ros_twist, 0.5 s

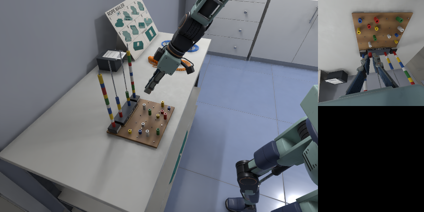R 592 -215 912, 51 2 -86, -1 100 2, 12. Camera 482 362 1379, 9 -71 -70, -99 -11 -1

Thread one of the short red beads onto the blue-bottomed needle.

twist: {linear: {x: 0.050, y: 0.012, z: 0.220}, angular: {x: 0.00, y: -0.01, z: -0.28}}
gripper: {position: 0.009}
